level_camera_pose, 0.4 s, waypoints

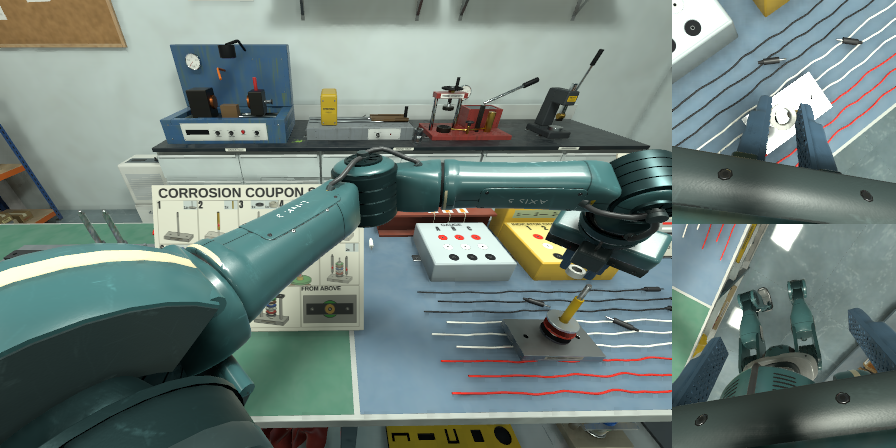R 292 54 55, 0 100 0, 72 0 -69, 110. L 405 312 335, 36 87 34, 67 1 -74, 23. Base. Head 44 34. Camera 503, 0 56 83, 100 0 0
R573513264500600500572500431110 L601578334536587534567501426023 B500500500 E500500

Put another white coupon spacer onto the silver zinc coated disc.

L606580330536587534567501426014
